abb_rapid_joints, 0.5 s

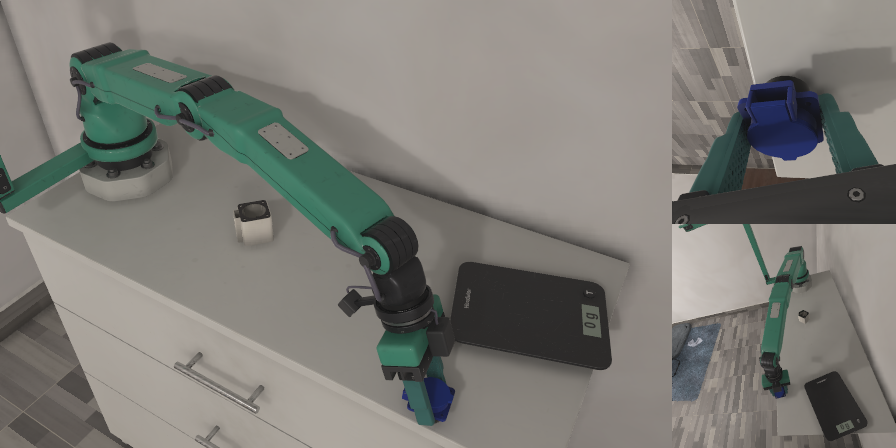R joints 14 75 27 55 -24, 736 -188 28, 37 -10 -92, -14 98 -16, 49. Camera 877 -633 679, -41 66 -63, 85 52 -1
MoveAbsJ [14.3,75.5,27.1,54.7,-23.9], vmax, fine, tool0;
g_MoveTo 49.5;

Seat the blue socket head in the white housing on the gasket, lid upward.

MoveAbsJ [13.8,62.5,50.5,43.9,-24.1], vmax, fine, tool0;
g_MoveTo 45.0;
